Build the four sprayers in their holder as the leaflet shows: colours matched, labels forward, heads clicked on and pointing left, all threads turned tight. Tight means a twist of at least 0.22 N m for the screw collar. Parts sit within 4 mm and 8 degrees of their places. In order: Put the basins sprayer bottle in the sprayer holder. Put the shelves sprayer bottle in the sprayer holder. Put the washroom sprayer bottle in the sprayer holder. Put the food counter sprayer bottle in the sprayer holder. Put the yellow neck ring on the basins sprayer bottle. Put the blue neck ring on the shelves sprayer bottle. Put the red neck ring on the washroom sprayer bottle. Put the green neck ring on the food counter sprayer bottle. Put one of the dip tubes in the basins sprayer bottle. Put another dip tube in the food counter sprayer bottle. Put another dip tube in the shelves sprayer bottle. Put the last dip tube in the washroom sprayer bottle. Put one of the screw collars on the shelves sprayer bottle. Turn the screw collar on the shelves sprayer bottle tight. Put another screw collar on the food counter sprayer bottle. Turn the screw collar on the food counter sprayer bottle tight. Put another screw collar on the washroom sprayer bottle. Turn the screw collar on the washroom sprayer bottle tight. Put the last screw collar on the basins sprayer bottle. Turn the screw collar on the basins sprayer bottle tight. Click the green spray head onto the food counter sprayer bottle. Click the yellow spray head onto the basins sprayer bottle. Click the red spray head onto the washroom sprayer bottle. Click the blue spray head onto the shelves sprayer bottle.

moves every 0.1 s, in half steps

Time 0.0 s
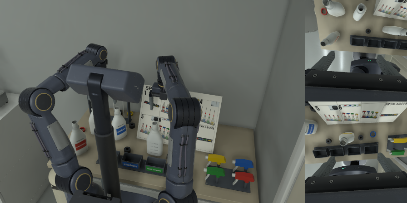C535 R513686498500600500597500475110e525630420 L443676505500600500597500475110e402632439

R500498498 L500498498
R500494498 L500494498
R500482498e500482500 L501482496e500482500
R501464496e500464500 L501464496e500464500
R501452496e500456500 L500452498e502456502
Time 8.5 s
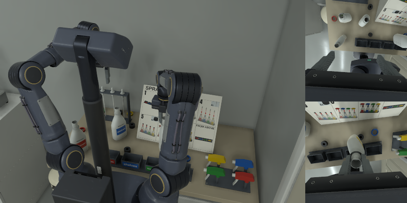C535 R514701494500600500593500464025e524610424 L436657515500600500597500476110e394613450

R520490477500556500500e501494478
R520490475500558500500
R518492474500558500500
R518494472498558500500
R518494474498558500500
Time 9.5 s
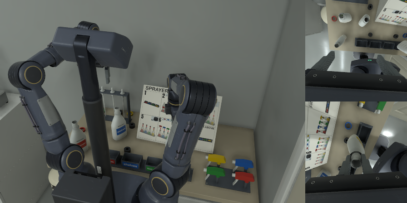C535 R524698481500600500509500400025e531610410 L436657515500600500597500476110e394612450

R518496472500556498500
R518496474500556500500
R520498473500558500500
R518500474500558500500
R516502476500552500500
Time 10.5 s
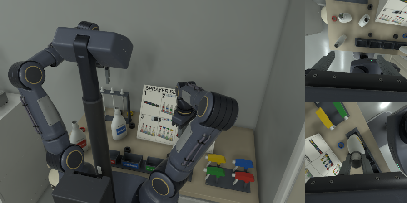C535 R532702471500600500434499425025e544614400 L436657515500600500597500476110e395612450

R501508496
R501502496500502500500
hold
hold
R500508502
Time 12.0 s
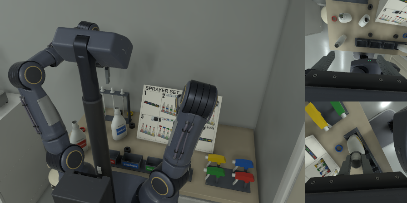C535 R532716472499600500434500425025e532610409 L436657515500600500597500476110e395612450

hold
hold
R498500498
R498500498500500500527 L498498498500500500460
L498498498500500500460
L500500498500500500460
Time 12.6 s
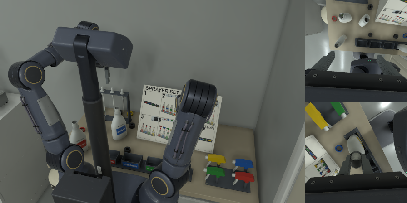C535 R532716472500600500434500425025e532610410 L436657515500600500597500476110e395612450

hold
L501498496500500500460
L499498496500500500463
hold
hold
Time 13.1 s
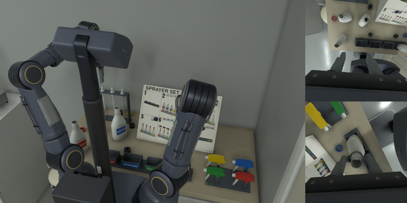C535 R532716472499600500434500425052e532610410 L436657515500600500597500476052e395612450

R500494498 L500500498
R500480498 L505514505500498500500
R500462498 L512532514500496500500
R503446496500498498500 L523556526502494500500
R509436493500494498500 L531578537502492500500
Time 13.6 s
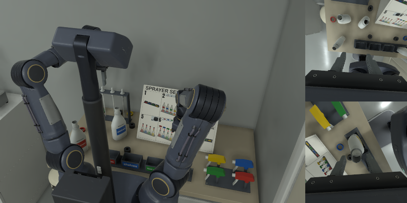C535 R532709472500600500435500424052e539612404 L438664519500600500598500478052e396612453

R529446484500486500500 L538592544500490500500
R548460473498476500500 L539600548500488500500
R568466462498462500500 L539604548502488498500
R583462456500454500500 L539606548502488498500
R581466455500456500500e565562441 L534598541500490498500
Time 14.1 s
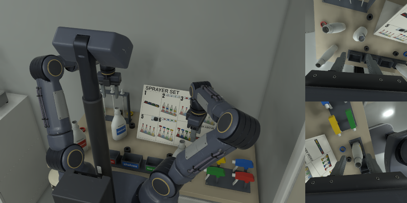C535 R547696465500600501458500409052e559624388 L449692532500600500599500489052e407616469

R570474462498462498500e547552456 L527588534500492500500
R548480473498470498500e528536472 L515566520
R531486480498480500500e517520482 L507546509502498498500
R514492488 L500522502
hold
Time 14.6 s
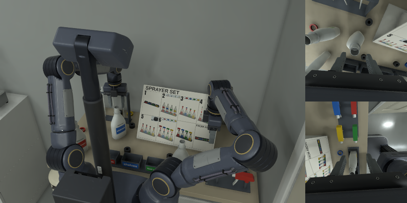C535 R560692458499600500480500402052e567633380 L454708537500600500600500493052e412620477

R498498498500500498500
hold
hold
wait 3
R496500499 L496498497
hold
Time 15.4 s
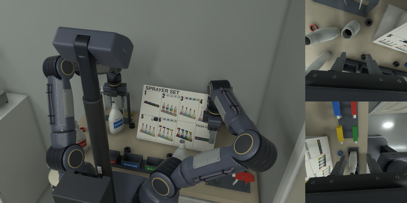C535 R560692459500600500480500402052e567633380 L453708537500600500600500492052e412620477

hold
L498498498
hold
L495496503500498500500
L492494515500494500500
L485494532500488500500
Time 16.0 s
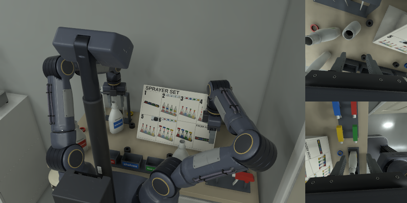C535 R559692459500600500480500402052e567633380 L453707539500600500600500495052e412621478

L479492549500482500500
L478494553500480500500
L481500546502482500500
L488518527502490500500
L493540509500496500500
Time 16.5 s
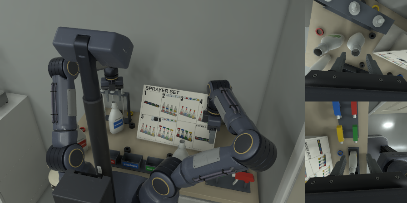C535 R559692459500600500480500402052e567633380 L448708551500600500600500509052e414625484

L496548501
L498540500
L498524498
L498510498
hold
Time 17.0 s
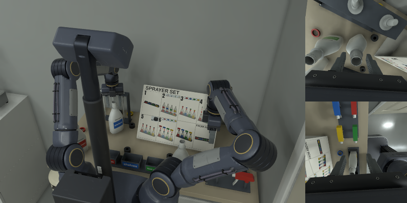C535 R559692459500600500480500402052e567633380 L448717551500600500600500510052e415627487

hold
L498498498500500500460
L498498498500500500460
L498498498500500500460
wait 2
L498500498500500500461
hold
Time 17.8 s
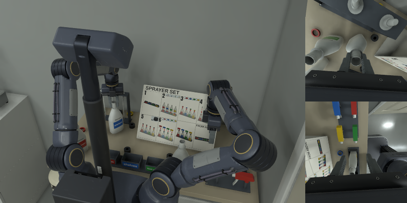C535 R559692459500600500480500402052e567633380 L448717551500600500599500510026e415627487

hold
L498496498
L498484498
L501468496
L507460483502506498500
L511458467502514500500
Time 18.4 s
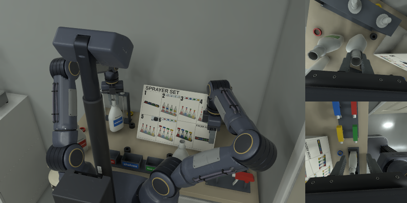C535 R559692459500600500480500402052e567633380 L448711550500600500600500508025e414625484

L518466444500524500500
L528472423498532500500
L534474408500540500500
L537476398500544500500
L540476393498544500500
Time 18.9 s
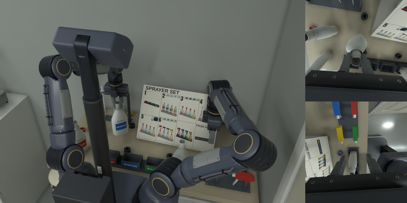C535 R559692459500600500480500402052e567633380 L457704529500600501597500476025e410617472

L538478392498544500500
L535482400498542500500
L534484404500542500500
L531486412500538500500
L528488419498534500500
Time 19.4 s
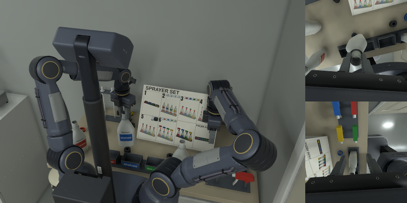C535 R559692459500600500480500402052e567633381 L467699502500600501580501440025e406613461

L524492431498528500500
L521496442500524500500
L517504452500520500500
L511512463498516500500
L505516477
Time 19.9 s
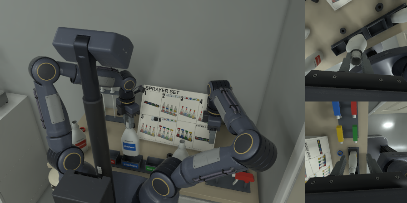C535 R559692458500600500480500402052e567633381 L473700487500600500565500424025e406612458

L501516490500504498500
L499510496
L498504498500500500500
hold
hold
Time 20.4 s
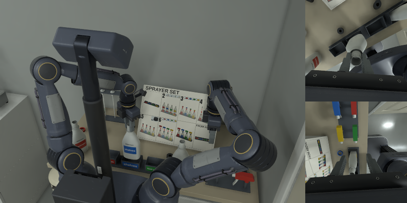C535 R559692459500600500480500402052e567633381 L474702486500600500564500423025e407612459

L496506501
L495516505
L495524503
L498526500
L498530498
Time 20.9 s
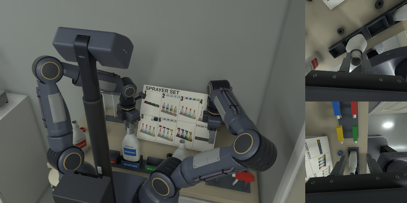C535 R559692459500600500480500402052e567633381 L473707487500600500564500423025e409613461

L498532498
L496530497
L496526499
L498518500
L498512498
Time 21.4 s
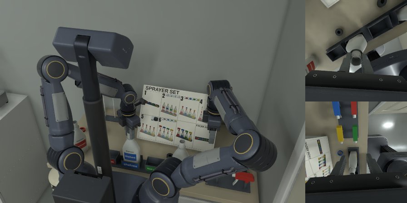C535 R559692459500600500480500402052e567633381 L473715487500600500564500423025e412614464

L498506498
hold
hold
L498500500500500500527
hold
hold
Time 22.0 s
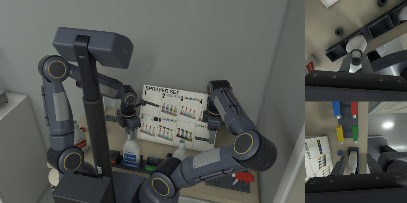C535 R559692459500600500480500402052e567633381 L473716487500600500564500423025e412614464

hold
hold
hold
hold
L498498498
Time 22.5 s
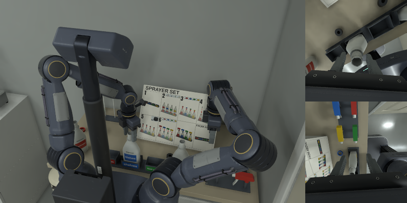C535 R559692459500600500480500402052e567633381 L473716487500600500564500423052e412614464

L498488498
L498472498
L494456499
L490444501500498498500
L477446505500494498500
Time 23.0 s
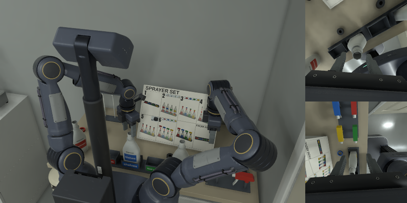C535 R560692459500600500480500402052e567633381 L473707487500600500564500423052e408613460

L454464511500488500500
L426480523500482502500
L403490530500476500500
L388494534500470500500
L381496537500468500500
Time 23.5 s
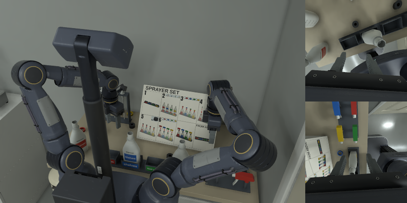C535 R559692459500600500480500402052e567633381 L452701494501600500578499437052e394612449

L379498537500470502500
L379500537500470502500
L381502537502470502500
L383504539502470502500
L392508535500472500500
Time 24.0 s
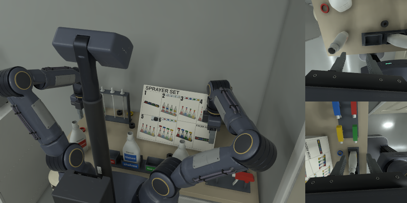C535 R559692458500600500480500402052e567633381 L419702504500600500593500462052e387613439

L413514528500476500500
L436520521502482502500
L464526513
L485522504500496502500
L494510499
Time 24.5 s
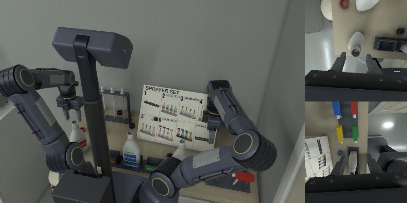C535 R559692459500600500480500402052e567633381 L404707509500600500597500475052e388613441

L498500500502500500500
hold
hold
hold
hold
L500500500
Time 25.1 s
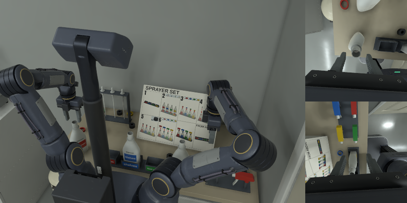C535 R559692459500600500480500402052e567633381 L404707509500600500597500475052e388613441

hold
hold
hold
L500518498
L500538498
L498544500
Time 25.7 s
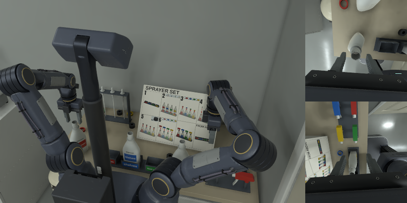C535 R559692458500600500480500402052e567633381 L404712509500600500597500475052e389613443

L498538500
L498522498
L498506498
L500500500500500500500
hold
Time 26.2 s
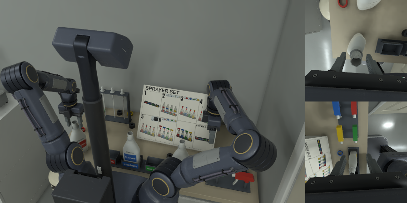C535 R559692459500600500480500402052e567633381 L404717509500600500597500475052e390613447

L500498498500500500460
L498498498500500500460
L498498498500500500460
hold
L500500498500500500460
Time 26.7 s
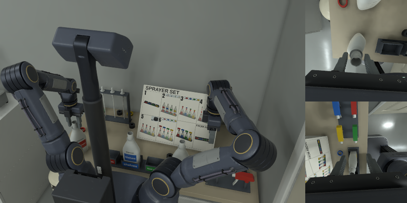C535 R559692459500600500480500402052e567633381 L404717509500600500597500475035e390613447

L500500498500500500465
hold
hold
L498496500
L498482500
L502466498500502498500
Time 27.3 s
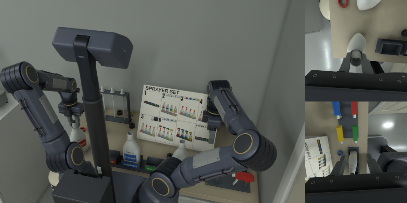C535 R559692459500600500480500402052e567633381 L404716509500600500597500476025e390613446

L518454490500512500500
L533452485500524500500
L552456477500540500500
L571462470500552500500
L580466467500558500500
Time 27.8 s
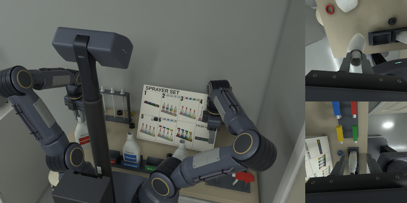C535 R559692459500600500480500402052e567633381 L416704505500600500586500449025e388613439

L584470466498560500500
L580476467498556500500
L573484470500552498500
L565490473500546498500
L556494476500540500500
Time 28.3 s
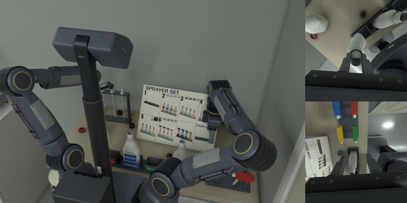C535 R559692459500600500480500402052e567633381 L437698497500600500550500413025e389613441

L543502480498530500500
L532512487498522498500
L520518491500514498500
L507520495500506500500
L500512498500502500500
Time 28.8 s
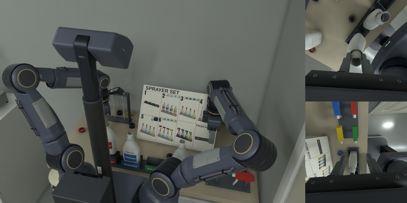C535 R559692459500600500480500402052e567633381 L445702494500600499533500406025e391612446

hold
hold
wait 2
L496500497
hold
hold
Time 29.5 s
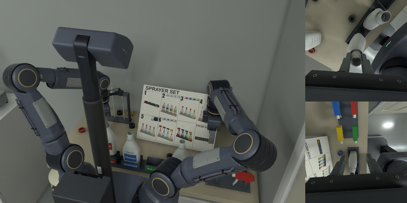C535 R559692459500600500480500402052e567633381 L445702494500600500533500405025e391612446

hold
L498506502
L497516504
L496522501
L498526500
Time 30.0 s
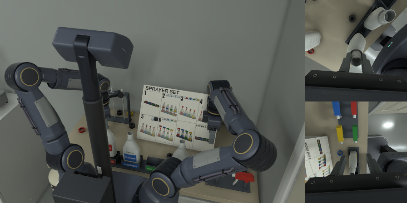C535 R559692459500600500480500402052e567633381 L444706494500600499533500405025e392612447

L498530498
L498532498
L498530498
L500526498
L498520498
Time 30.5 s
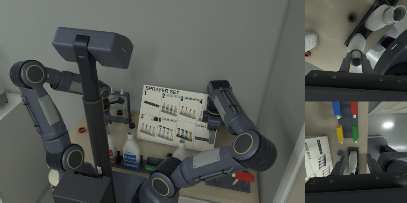C535 R559692459500600500480500402052e567633381 L445715494500600499532500405025e395613452

L498512500
L498506500
hold
hold
L498500498500500500527
hold
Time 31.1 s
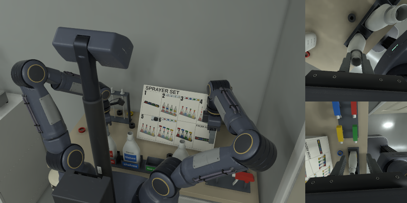C535 R559692459500600500480500402052e567633381 L444716494500600500533500405026e396613453

hold
hold
hold
hold
L498496500
L498484500
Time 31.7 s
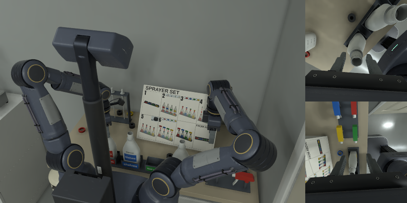C535 R559692459500600500480500402052e567633381 L444716494500600499533500405052e396613453

L498468498
L498450500
L497444506500496500500
L491454519500488500500
L483470536500480500500
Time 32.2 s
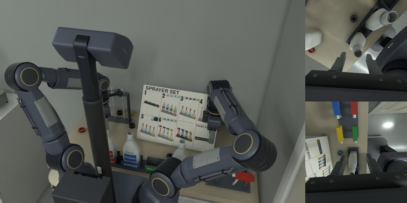C535 R559692458500600500480500402052e567633381 L444704496500600500536500407052e392612447

L473484557500470500500
L467492574500460500500
L461496589500452500500
L455496599502446500500
L455500599502446500500
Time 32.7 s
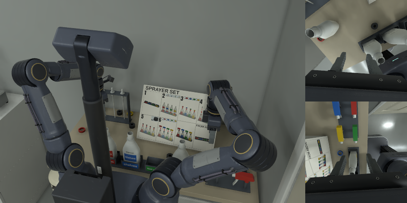C535 R559692459500600500480500402052e567633381 L434701518500600499569499428052e396614456

L455502600502444500500
L458504593502448500500
L463506584502454500500
L467510570502462500500
L476516551502470500500
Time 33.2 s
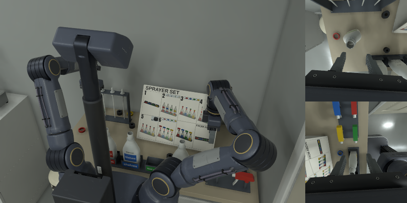C535 R559692459500600500480500402052e567633380 L423703542500600500594500467052e401618471

L485522530500482500500
L492524513500492500500
L497516504
hold
hold
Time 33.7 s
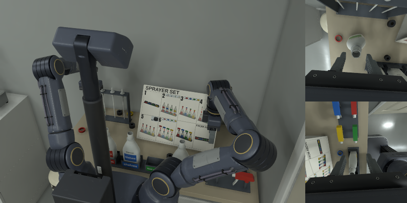C535 R559692459500600500480500402052e567633380 L422708547500600500597500475052e403621476

hold
hold
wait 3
L498516498
L498534498
L498542500
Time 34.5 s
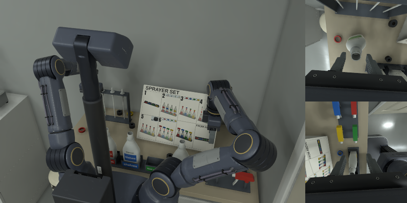C535 R559692459500600500480500402052e567633380 L422713547500600500597500475052e403621477

L500538500502500500500
L500524498
L498506498
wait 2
L498500498500500500460
L498500498500500500460
